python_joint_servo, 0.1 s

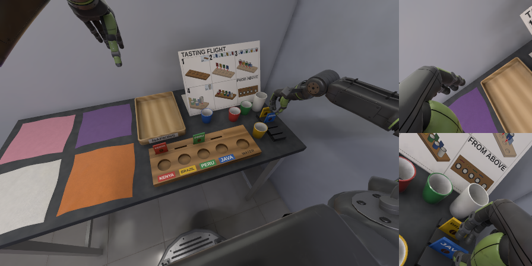R joints 52 84 -58 93 76 -48 17, 483 -507 96, 0 -1 -100, 100 -7 0, 14, tips 15 33 124, 24 61 126, 7 61 125, -10 40 66, -22 39 60. L joints 102 15 -65 73 62 -99 51, 588 51 372, 0 0 -100, -100 0 0, 96, tips 15 12 123, 21 -106 124, 4 -106 125, -13 -107 122, -28 -104 102. Torso joints 438. Base. Head -18 50. Camera 97 -27 552, 61 -20 -77, -31 -95 0
right.servo_j([0.908, 1.472, -1.018, 1.630, 1.319, -0.843, 0.293])
right.gripper.move(0.014)
right.move_thumb(0.015, 0.033, 0.124)
right.move_index(0.024, 0.061, 0.126)
right.move_middle(0.007, 0.061, 0.125)
right.move_ring(-0.010, 0.040, 0.066)
right.move_little(-0.022, 0.039, 0.060)
left.servo_j([1.789, 0.256, -1.142, 1.266, 1.077, -1.720, 0.882])
left.gripper.move(0.096)
left.move_thumb(0.015, 0.012, 0.123)
left.move_index(0.021, -0.106, 0.124)
left.move_middle(0.004, -0.106, 0.125)
left.move_ring(-0.013, -0.107, 0.122)
left.move_little(-0.028, -0.104, 0.102)
torso.move(0.438)
base.move(0.000, 0.000, 0.000)
head.move(-0.314, 0.871)

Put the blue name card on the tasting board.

right.servo_j([0.902, 1.472, -1.021, 1.632, 1.316, -0.834, 0.297])
right.move_thumb(0.015, 0.032, 0.124)
right.move_index(0.024, 0.062, 0.126)
right.move_little(-0.021, 0.039, 0.060)
